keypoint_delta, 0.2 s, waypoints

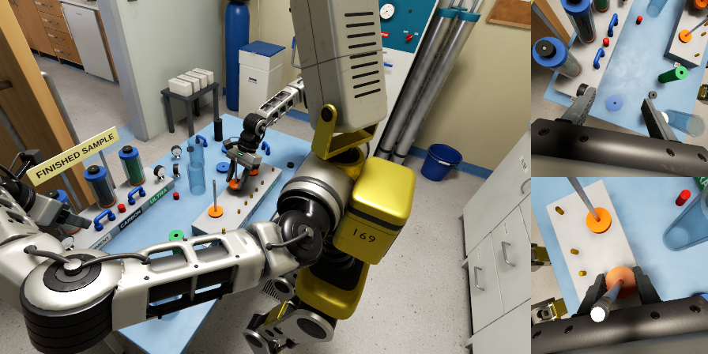R -53 633 689, -27 90 -35, -79 0 61, 43. L -391 493 388, 15 88 45, 95 0 -31, 72. Base. Camera 717, 5 66 75, 100 -8 0

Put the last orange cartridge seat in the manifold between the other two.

R500522500491500506508500494 L501500501499501500499500499 B500500500
